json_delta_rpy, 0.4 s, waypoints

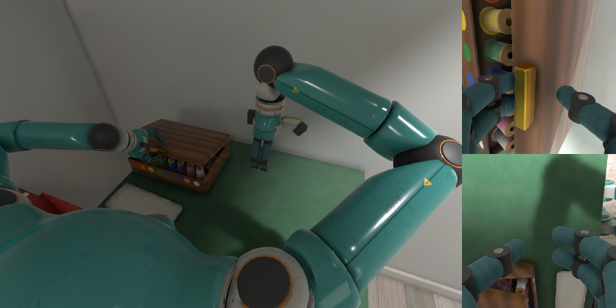R 394 -180 1073, 0 0 -100, -99 14 0, 24, tips 0 -21 146, 12 20 146, -12 20 147. L 493 200 955, 70 -9 -71, 71 -9 70, 32, tips 0 25 145, 12 -24 147, -12 -24 147. Base. Camera -30 -217 1479, 71 21 -68, 26 -97 -3

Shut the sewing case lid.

{"right": {"position": {"x": 0.4, "y": -0.1, "z": -0.2}, "rotation": {"roll": -0.1, "pitch": 0.1, "yaw": -0.1}, "thumb": {"thumb_x": 0.0, "thumb_y": 0.6, "thumb_z": 0.1}, "index": {"index_x": 0.0, "index_y": 0.1, "index_z": 0.1}, "middle": {"middle_x": 0.0, "middle_y": 0.4, "middle_z": 0.2}}, "left": {"position": {"x": -1.9, "y": 0.4, "z": -11.0}, "rotation": {"roll": -0.1, "pitch": -1.0, "yaw": 0.0}, "thumb": {"thumb_x": 0.0, "thumb_y": -0.4, "thumb_z": -0.2}, "index": {"index_x": 0.0, "index_y": 1.6, "index_z": -0.3}, "middle": {"middle_x": 0.0, "middle_y": 2.0, "middle_z": -0.1}}, "base": {"forward": -0.5, "left": 0.0, "turn_left": 0.0}}
